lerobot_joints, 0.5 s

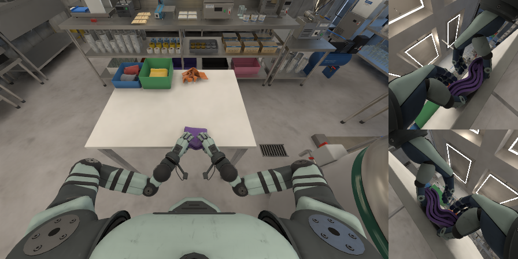R joints 50 40 63 123 -70 28 -151, 436 -32 835, 65 37 -66, 58 32 75, 51, tips 13 5 105, 18 68 106, 3 69 106, -10 65 102. L joints 50 38 62 122 -71 30 -151, 434 21 836, 65 -37 -67, -58 32 -75, 40, tips 13 -13 104, 18 -64 105, 4 -67 105, -11 -73 102. Torso joints 688. Base. Head 0 56. Camera 124 0 1409, 56 0 -83, 0 -100 0
{"right_j1.pos": 49.8, "right_j2.pos": 40.3, "right_j3.pos": 62.9, "right_j4.pos": 122.7, "right_j5.pos": -69.7, "right_j6.pos": 28.0, "right_j7.pos": -150.8, "right_grip.pos": 63, "right_thumb_x.pos": 12.6, "right_thumb_y.pos": 5.3, "right_thumb_z.pos": 104.8, "right_index_x.pos": 17.6, "right_index_y.pos": 67.9, "right_index_z.pos": 105.5, "right_middle_x.pos": 3.4, "right_middle_y.pos": 69.4, "right_middle_z.pos": 105.8, "right_ring_x.pos": -10.3, "right_ring_y.pos": 65.4, "right_ring_z.pos": 102.3, "left_j1.pos": 50.4, "left_j2.pos": 38.1, "left_j3.pos": 62.1, "left_j4.pos": 122.5, "left_j5.pos": -71.0, "left_j6.pos": 29.6, "left_j7.pos": -151.4, "left_grip.pos": 50, "left_thumb_x.pos": 12.7, "left_thumb_y.pos": -12.9, "left_thumb_z.pos": 104.2, "left_index_x.pos": 17.6, "left_index_y.pos": -64.1, "left_index_z.pos": 105.1, "left_middle_x.pos": 3.7, "left_middle_y.pos": -67.0, "left_middle_z.pos": 105.0, "left_ring_x.pos": -10.5, "left_ring_y.pos": -73.4, "left_ring_z.pos": 102.5, "t1.pos": 687.6, "forward.pos": 0.0, "left.pos": 0.0, "turn_left.pos": 0.0, "pan.pos": 0.0, "tilt.pos": 55.9}

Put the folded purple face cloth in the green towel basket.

{"right_j1.pos": 48.9, "right_j2.pos": 40.2, "right_j3.pos": 62.4, "right_j4.pos": 122.4, "right_j5.pos": -70.5, "right_j6.pos": 27.0, "right_j7.pos": -151.2, "right_grip.pos": 42, "right_thumb_x.pos": 12.6, "right_thumb_y.pos": 11.5, "right_thumb_z.pos": 104.8, "right_index_x.pos": 17.6, "right_index_y.pos": 57.3, "right_index_z.pos": 105.5, "right_middle_x.pos": 3.4, "right_middle_y.pos": 58.2, "right_middle_z.pos": 105.8, "right_ring_x.pos": -10.2, "right_ring_y.pos": 55.9, "right_ring_z.pos": 102.3, "left_j1.pos": 49.5, "left_j2.pos": 38.0, "left_j3.pos": 61.6, "left_j4.pos": 122.2, "left_j5.pos": -71.8, "left_j6.pos": 28.6, "left_j7.pos": -151.9, "left_grip.pos": 33, "left_thumb_x.pos": 12.7, "left_thumb_y.pos": -17.7, "left_thumb_z.pos": 104.2, "left_index_x.pos": 17.6, "left_index_y.pos": -55.7, "left_index_z.pos": 105.1, "left_middle_x.pos": 3.7, "left_middle_y.pos": -57.5, "left_middle_z.pos": 105.0, "left_ring_x.pos": -10.5, "left_ring_y.pos": -64.1, "left_ring_z.pos": 102.5, "t1.pos": 687.6, "forward.pos": -0.1, "left.pos": 0.0, "turn_left.pos": 0.0, "pan.pos": 0.0, "tilt.pos": 55.9}
